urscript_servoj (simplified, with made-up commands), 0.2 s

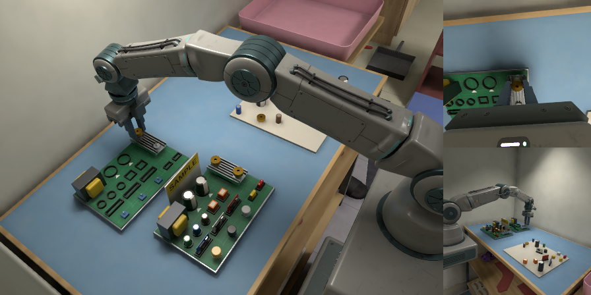R joints -5 67 5 42 -5 71 10, 765 76 64, 0 0 -100, -3 -100 0, 24. Torso joints 458. Base. Camera 164 503 774, 39 -52 -76, -84 -54 -6
servoj([-0.0792, 1.1680, 0.0868, 0.7276, -0.0871, 1.2457, 0.1753])
rq_move(198)
set_torso([0.458])
set_base([0.000, 0.000, 0.0000])

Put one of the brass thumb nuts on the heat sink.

servoj([-0.0904, 1.1679, 0.0581, 0.7293, -0.0591, 1.2432, 0.3327])
rq_move(206)
set_base([0.000, 0.000, 0.0001])
